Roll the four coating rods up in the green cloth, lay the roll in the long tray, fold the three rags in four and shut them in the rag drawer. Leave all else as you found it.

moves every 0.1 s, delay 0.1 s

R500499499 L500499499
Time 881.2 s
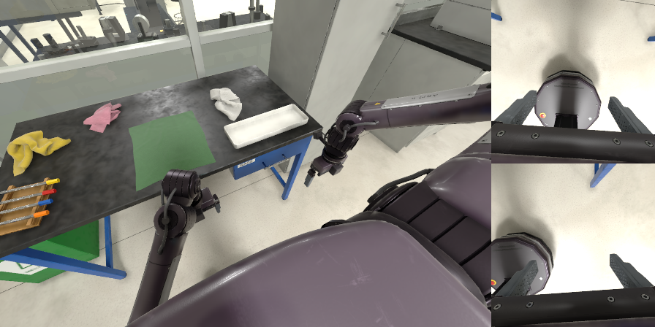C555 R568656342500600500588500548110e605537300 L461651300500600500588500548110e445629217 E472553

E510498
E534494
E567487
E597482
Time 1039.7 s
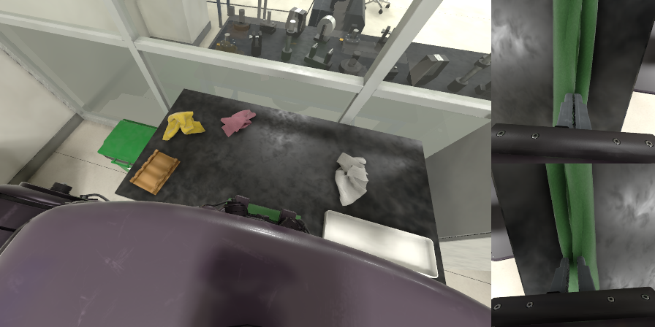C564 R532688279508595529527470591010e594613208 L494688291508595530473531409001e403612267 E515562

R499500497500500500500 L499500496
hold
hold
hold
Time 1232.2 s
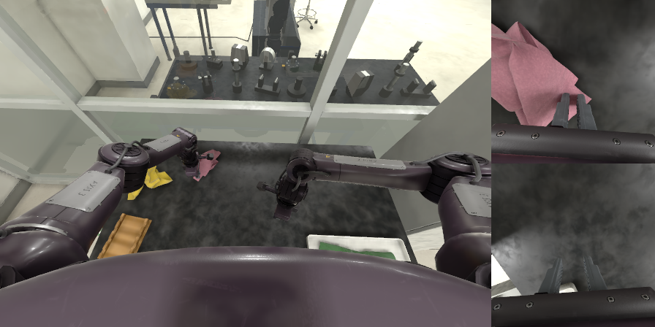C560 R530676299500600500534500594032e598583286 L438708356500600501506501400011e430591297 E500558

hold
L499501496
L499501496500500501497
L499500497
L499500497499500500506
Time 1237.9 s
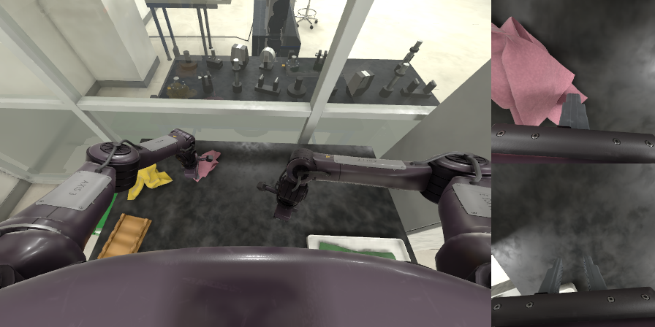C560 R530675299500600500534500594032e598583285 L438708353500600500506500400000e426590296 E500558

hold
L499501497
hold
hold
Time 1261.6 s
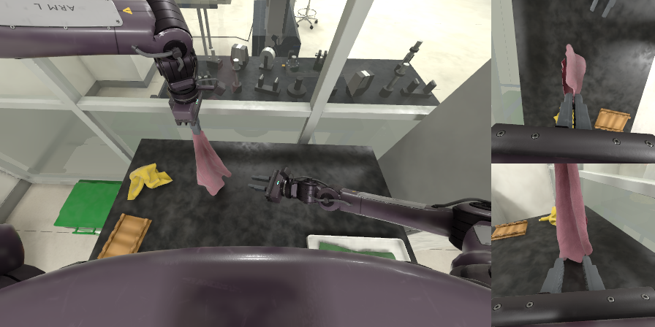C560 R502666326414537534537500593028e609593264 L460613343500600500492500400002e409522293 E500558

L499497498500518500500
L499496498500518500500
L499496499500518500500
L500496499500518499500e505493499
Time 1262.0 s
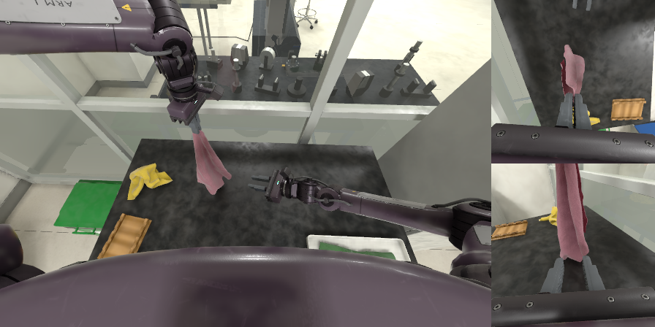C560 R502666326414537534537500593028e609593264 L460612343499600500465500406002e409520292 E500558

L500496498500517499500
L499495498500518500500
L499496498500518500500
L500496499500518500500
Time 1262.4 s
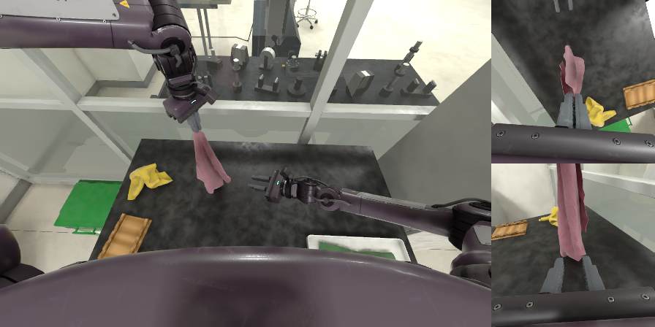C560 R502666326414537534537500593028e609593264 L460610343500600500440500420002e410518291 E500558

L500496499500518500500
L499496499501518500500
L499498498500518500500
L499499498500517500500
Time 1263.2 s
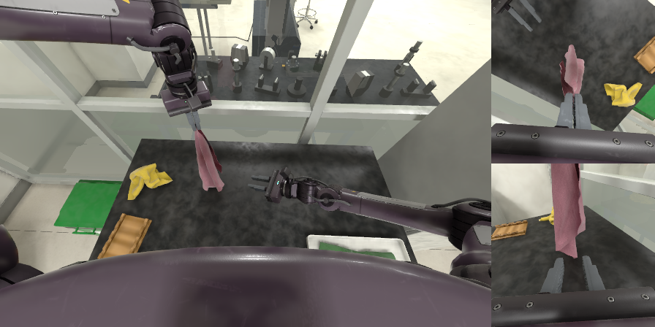C560 R502666326414537534537500593028e609593264 L460608343500600500407499463002e412514290 E500558

L500499498500518500500
L499500498500518500500
L499500499500518499500
L500499499500518499500
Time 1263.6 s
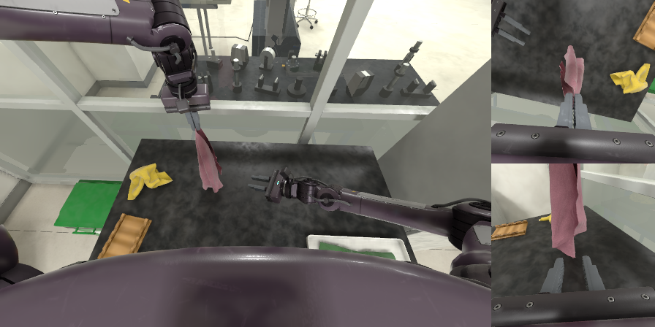C560 R502666326414537534537500593028e609593264 L460608343499600500400499491002e412514290 E500558

L499499498500518500500e502501501
L499499498500518500500e500505503
L500499499500518500500
L500500499500517500500
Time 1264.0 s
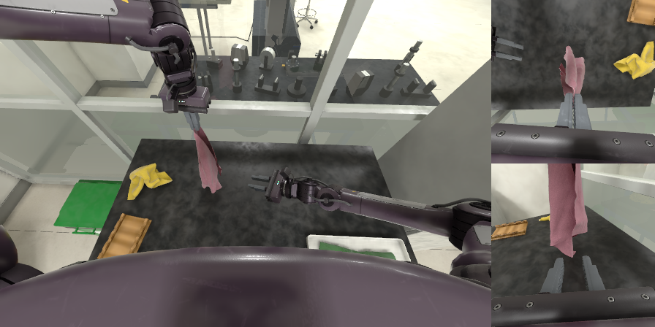C560 R502666326414537534537500593028e609593264 L460608343500600500402500519002e411514290 E500558

L499500498500516500500
L499499498500514500500
L500499499501509500500
L500499499501506500500
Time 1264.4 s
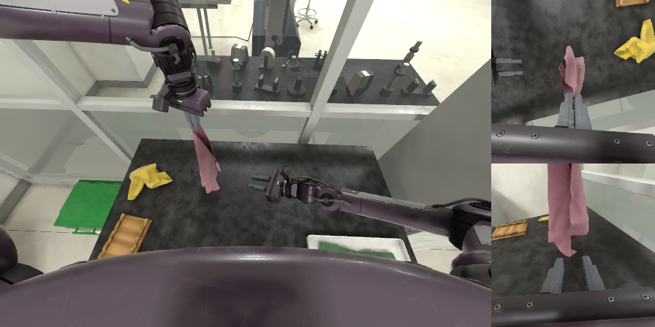C560 R502666326414537534537500593028e609593264 L460608343500600500410500544002e412513290 E500558

hold
hold
hold
hold
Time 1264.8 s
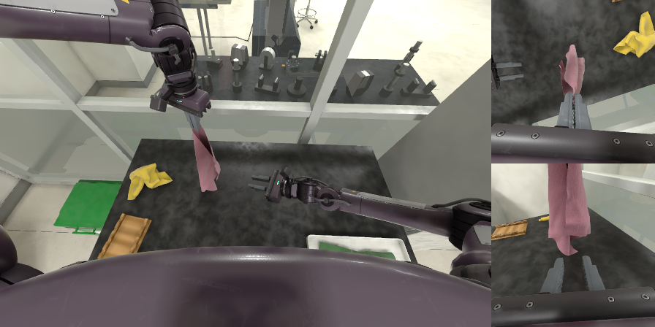C560 R502666326414537534537500593028e609593264 L460608343500600500412499547002e412513290 E500558

hold
hold
hold
hold
hold
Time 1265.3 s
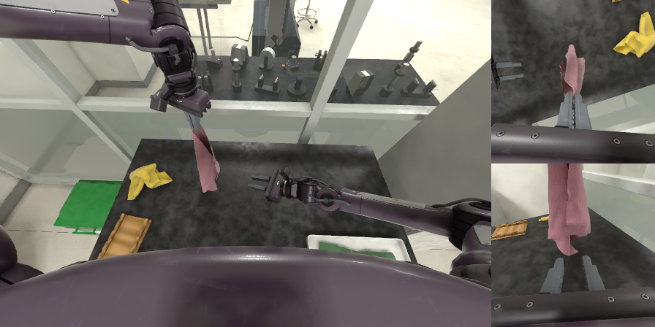C560 R502666326414537534537500593028e609593264 L460608343500600500412499547002e412513290 E500558

hold
hold
hold
hold
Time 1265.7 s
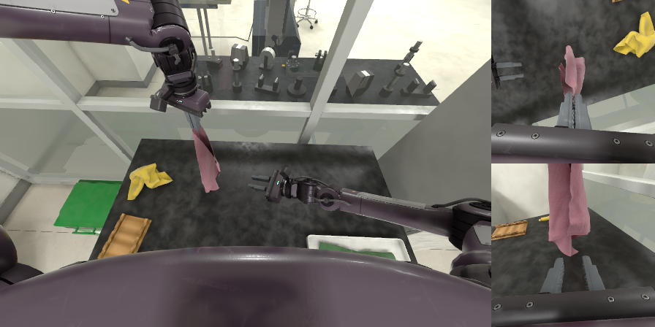C560 R502666326414537534537500593028e609593264 L460608343500600500412499547002e412513290 E500558

hold
R498499498500502500500
R495500498500504500500
R491500497500508500500
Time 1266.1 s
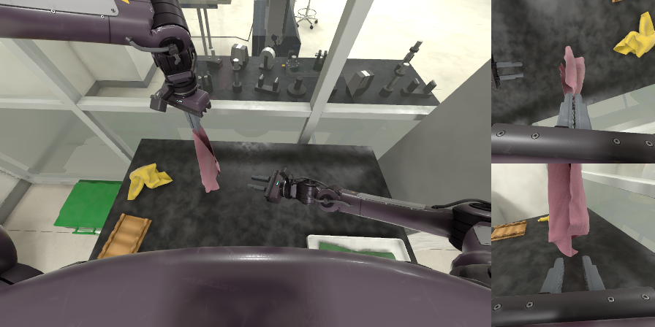C560 R501666326415537536539500592028e609593264 L460608343500600500412499547002e412513289 E500558

R487500496500511500497
R484501496500514500500
R482500497500516500500
R483501498500516500500e484520496
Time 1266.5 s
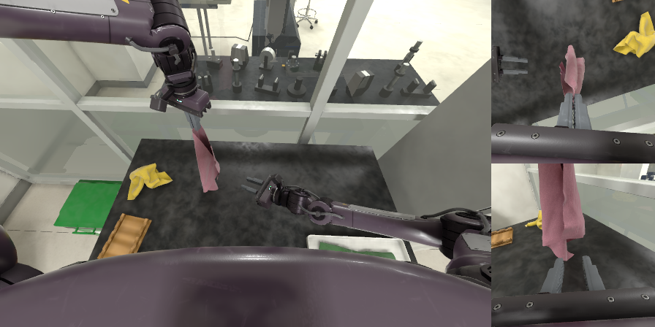C560 R496666325423538551555500583025e607598261 L460608343500600500412499547002e412513290 E500558

R483501498501516500500e480521497
R483501499501517500500
R483501500500517500500
R483501501500517500500
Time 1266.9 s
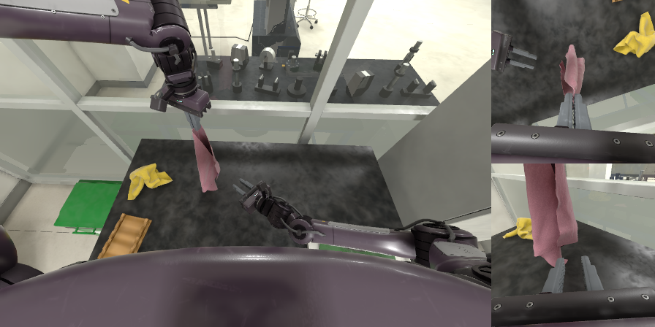C560 R488667325438537569574500567025e599608258 L460608343500600500412499547002e412513290 E500558

R483502502500516500500
R483502503500516500500
R483502503500517500500
R484502504500517500500
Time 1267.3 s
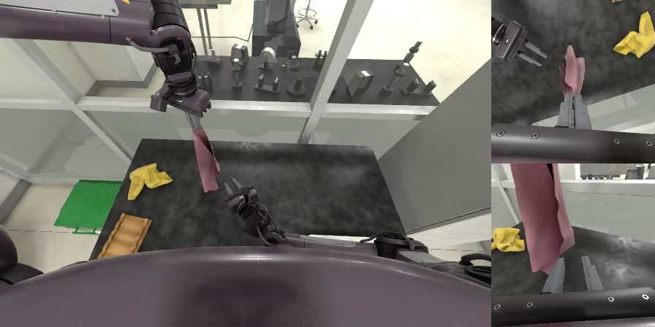C560 R481668327457537582589500546025e583619255 L460608343500600500412499547002e413513290 E500558

R484502505500516500500
R486501505500514500500e454510498
R488501504500513500500e459505499
R492501503500509499500
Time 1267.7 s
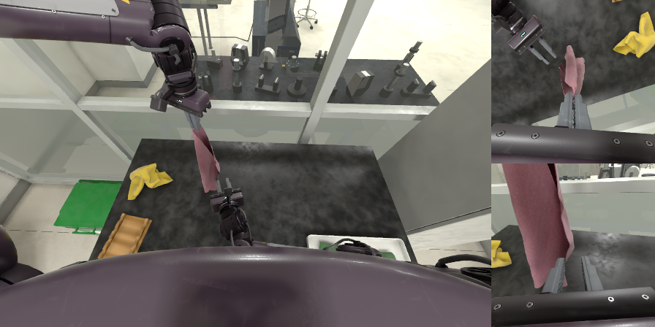C560 R474669329477537590597500525025e563625251 L460608344500600500412500547002e413513290 E500558

R496500501500505500500
hold
R501499499500501500500 L502499498
hold
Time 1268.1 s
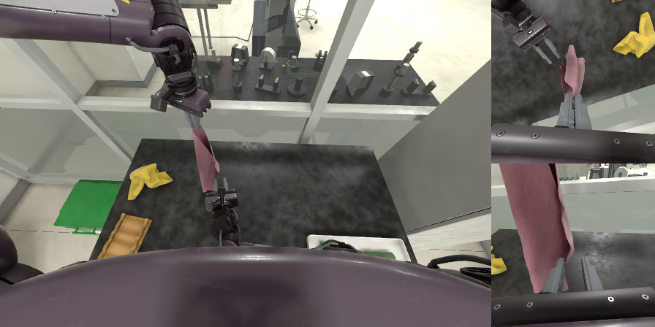C560 R472670330484538591598500518025e555626251 L460609343500600500412500547002e413513290 E500558

hold
hold
hold
hold
hold
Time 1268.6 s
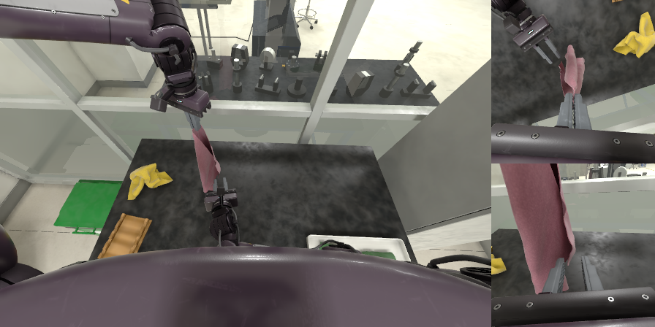C560 R472670330484538591599500517025e554626251 L460609343500600500412500547002e413513290 E500558

hold
hold
hold
hold
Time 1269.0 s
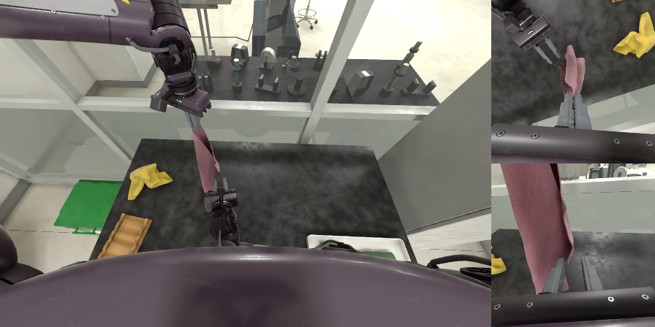C560 R472670330484538591599500517025e554626251 L460609343500600500412500547002e413513290 E500558

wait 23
R497503505
R494506510
R494506512
R496505513
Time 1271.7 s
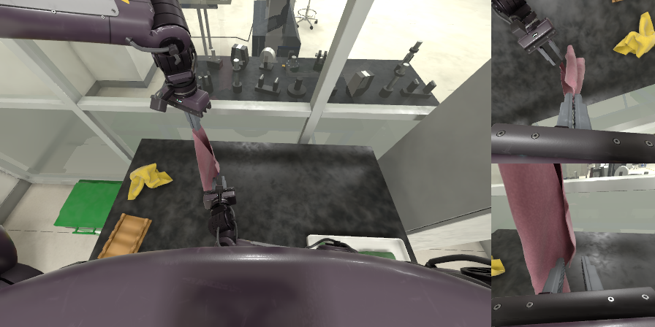C560 R470672333484538591599500517025e551626251 L460608343500600500412500547002e413513290 E500558

R499505512
R500504510
R503503509
R505503509
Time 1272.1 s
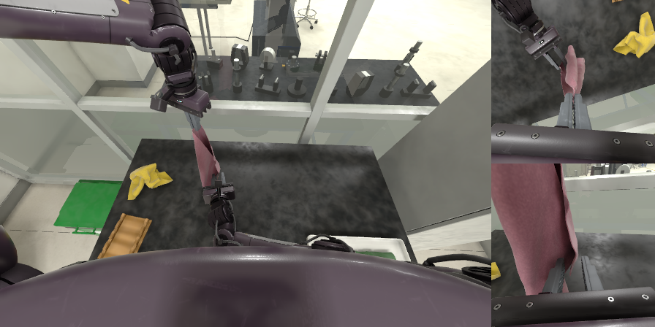C560 R469674339484538591599500517025e548625253 L460609343500600500412500547002e413513290 E500558

R506503509
R505502507
hold
R501499500
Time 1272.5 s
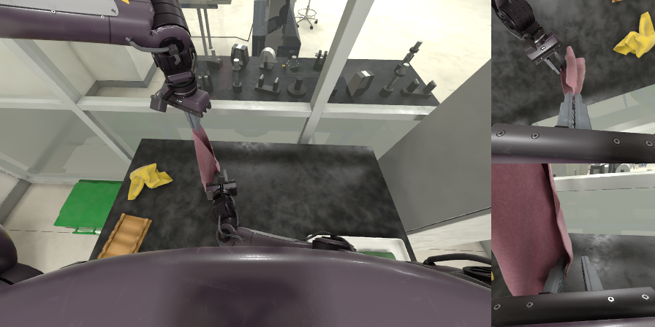C560 R471675343484538591599500517025e549625255 L460609343500600500412500547002e413513290 E500558

hold
hold
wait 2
R502499499
hold
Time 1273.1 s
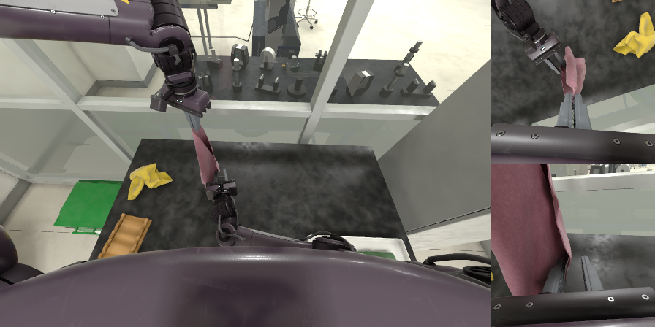C560 R471675343484538591598500517025e549625255 L460608343500600500412500547002e413513290 E500558

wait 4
R502500500500500500475
hold
R502499500
hold
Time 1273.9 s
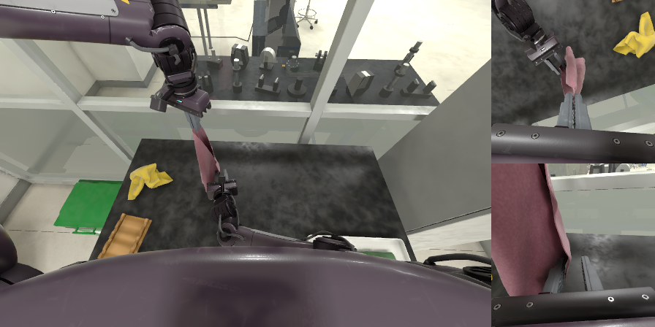C560 R471675343484538591599500517013e549625255 L460609343500600500412500547002e413513290 E500558

hold
hold
hold
hold
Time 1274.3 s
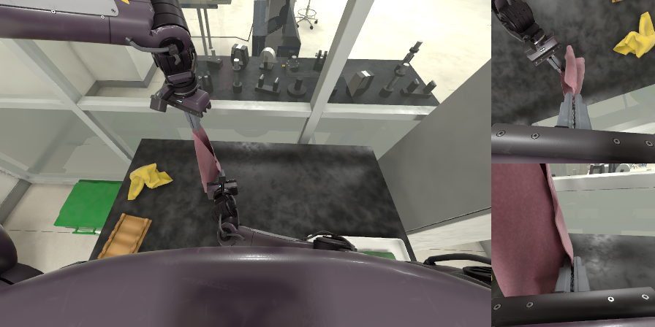C560 R471675343484538591599500517002e549625255 L460609343500600500412500547002e413513290 E500558

hold
hold
hold
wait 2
R505499499500499499500 L501500499500501500500
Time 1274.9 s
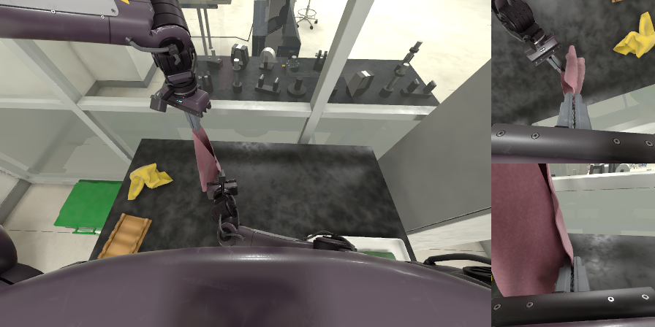C560 R471675343484538591599500517002e549625255 L460609343500600500412500547002e413513290 E500558

R509498499499497498500 L502501499500503500500
R516498500496495496500e528498507 L503502499500505500500
R523496501495493494500e538496509 L503504499500507500500e502506505
R528494501494490493500 L504505500500509500500e500510507
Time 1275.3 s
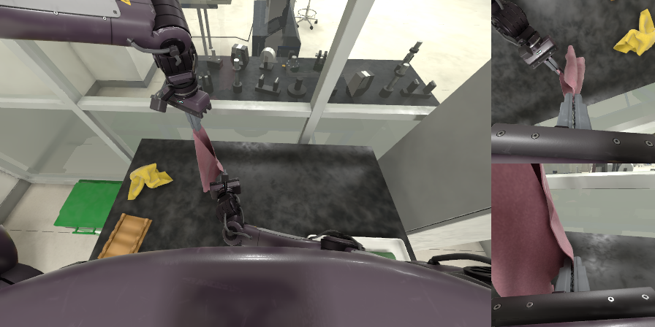C560 R475675343482541589598497521002e556625256 L461609344500600500414500550002e414513290 E500558

R529494500493489492500 L504506500500510500500e502508506
R529493500492489491500 L503506499500510500500
R529491500492489491500 L502505499500510500500
R527489500492489492500 L502505499500510500500
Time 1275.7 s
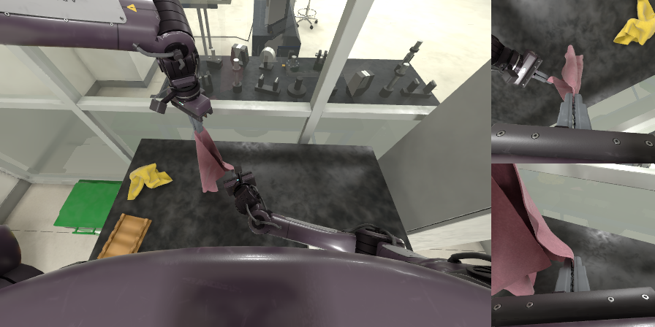C560 R489672344474555579591487539002e580619258 L462612344500600500423500564002e413516292 E500558

R526489500492489492500 L503506499500511500500e503507506
R526488501493489491500 L503506500500511500500e501511507
R525487501493488491500 L502505501500510500500e502508506
R523487500492489491500 L502505500500510500500
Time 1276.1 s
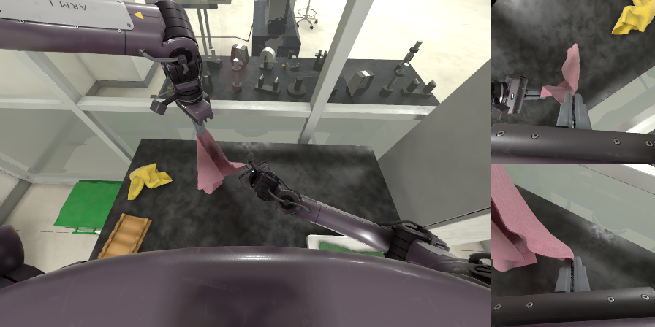C560 R499668344470565569582482553002e590614259 L463615344500600500433500574002e413518293 E500558

R522486500492489491500 L503505500501510500500
R522486500492488491500 L503506499501510500500
R521485499491488491500 L502506499500511500500
R520485499491489491500 L502506500500511500500
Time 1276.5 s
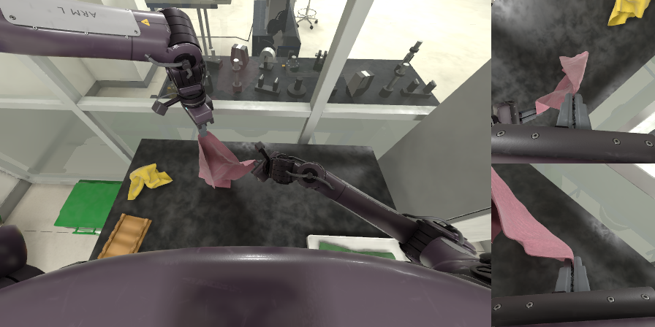C560 R511661345469578554567478571002e597608261 L464618345500600500447500585002e415520295 E500558

R519484500492489491500 L502505500500510500500e504506504
R517483500492489491500 L502505500500510500500e502510505
R516482500491489491500e492485530 L502505500500510500500e503508505
R515482500491489491500e494478533 L502505500500510500500
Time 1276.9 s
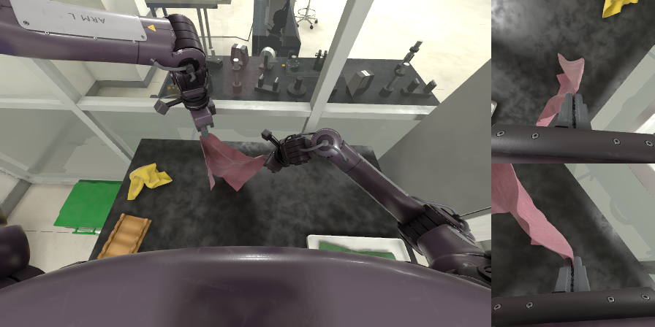C560 R519654345472587541553478582002e595605268 L465620345500600500460500591002e415521296 E500558

R514481499491488491500e496472534 L502505500500510500500
R512480499492488491500e501461536 L502506499500510500500
R512479499492488491500e505447537 L502506499500511500500
R512479499492489491500e503439534 L502506499500511500500
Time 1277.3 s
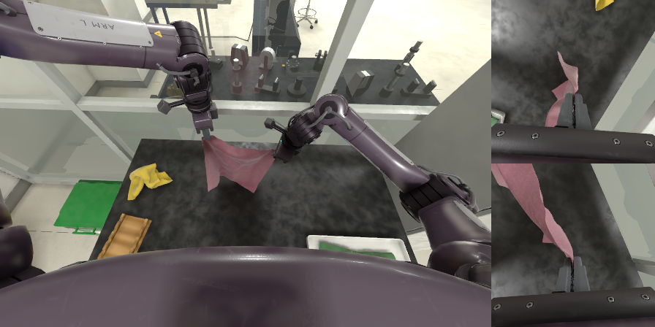C560 R526645346480595524533484593002e596586285 L466624346500600500476500597002e418523297 E500558

R511478500492489491500e497439530 L502505500500510499500e503507505
R511477500492489491500e490442525 L502505500500510499500e501511505
R509477500492489491500e485446521 L501505499500510500500e503509505
R507478501493490492500e481453518 L501505499500509500500
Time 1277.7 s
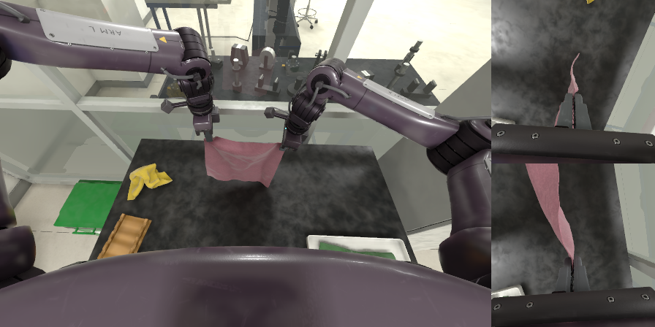C560 R531637346489599511518491598002e596566294 L467626346500600500490500600002e418525298 E500558

R506481500494492493500e481461513 L502504499501508500500e504504503
R504486499496494495500e484474509 L501502499501506500500e506502503
R502491499498496497500e487486506 L501501499500503500500
Re493493503
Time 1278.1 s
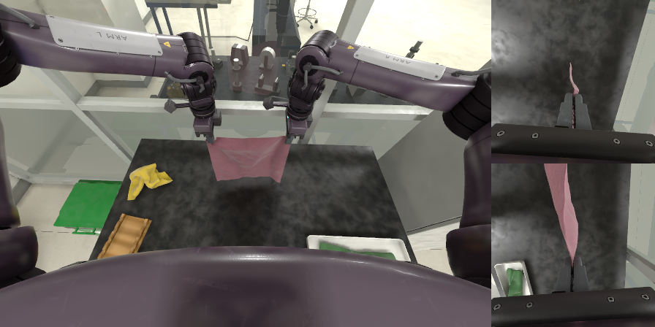C560 R534629347499600501504499600002e589548299 L468628346500600500503500600002e419526299 E500558

R500498499
hold
hold
hold
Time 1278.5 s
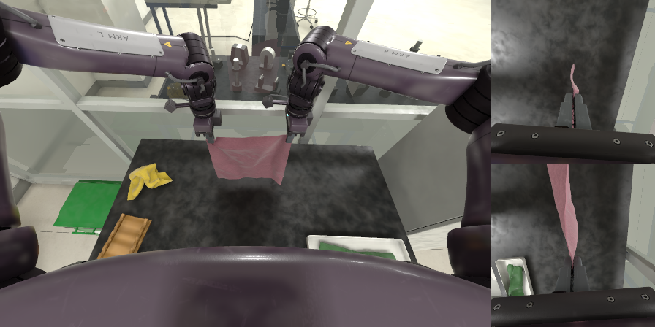C560 R534628347500600500503500600002e588546299 L468628347500600500503500600002e419526299 E500558

hold
R499500498
hold
R499499498
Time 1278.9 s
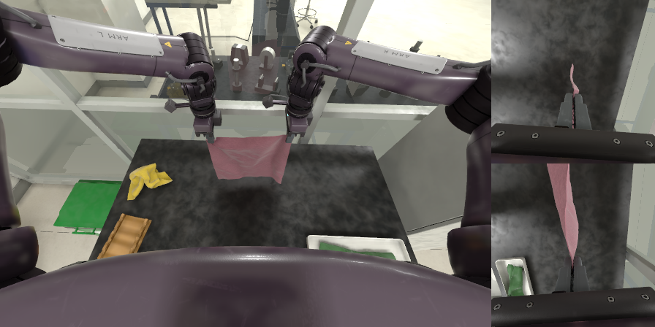C560 R534628347500600500503500600002e588547299 L468628347500600500503500600002e419526299 E500558

hold
hold
hold
hold
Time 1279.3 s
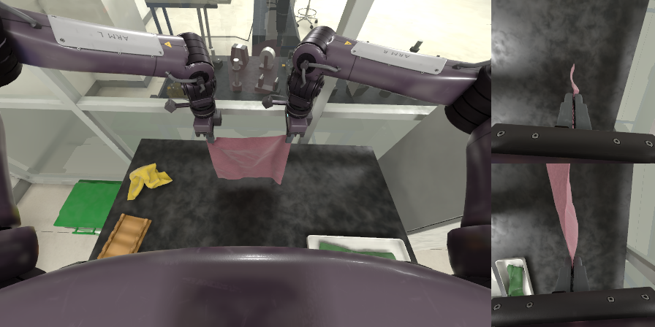C560 R533628347500600500503500600002e588547299 L468628347500600500503500600002e419526299 E500558

hold
hold
hold
hold
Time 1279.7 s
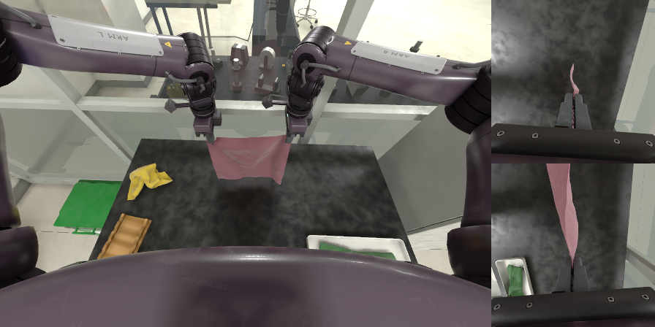C560 R533628347500600500503500600002e588547299 L468628347500600500503500600002e419526299 E500558

hold
R500500499500500499500 L499500499
R500501500500500498500e491495504 L499501500
R499503501500500497500e486493506 L499503501
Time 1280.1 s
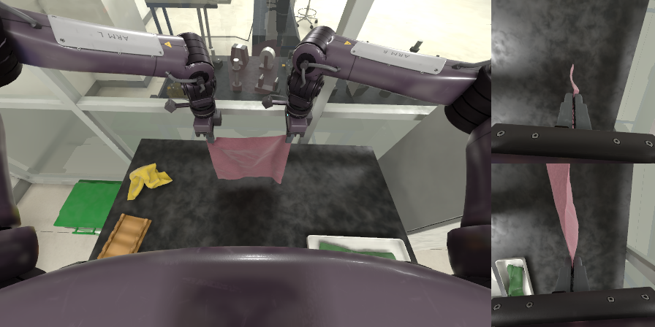C560 R533628347500600500503500600002e588547299 L468628347500600500503500600002e419526299 E500558

R499504503500500495500e484495507 L499505502500501500500
R500506504500500494500e481497508 L499506504
R500506504500499494500e479496508 L500506505
R500507504500499493500e477497508 L500507504
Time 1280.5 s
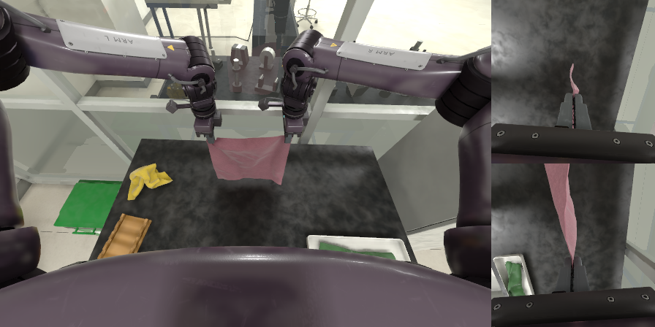C560 R534631348507600500504500600002e582544301 L468631348500600500504500600002e420528300 E500558

R501506504500500493500e476497508 L499506504e504511505
R501505503500500494500e478497506 L499506503e502513505
R500504502500500495500e481498505 L499505502e503511504
R500503501501500496500e484499504 L500503501
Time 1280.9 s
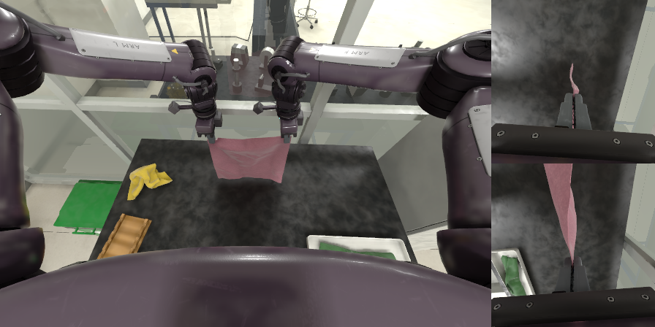C560 R534634351517599500503500600002e574542304 L468634351500600500504500600002e421531301 E500558

R500502500e488498503 L500501500
R501500499500500499500 L500500499
hold
hold
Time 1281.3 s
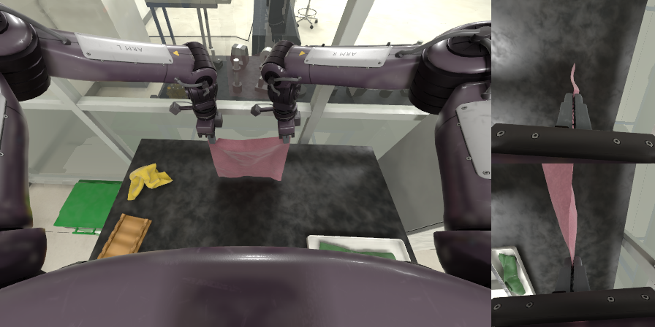C560 R534635352521598500503499600002e570541305 L468635352500600500504500600002e421532302 E500558

hold
hold
hold
hold
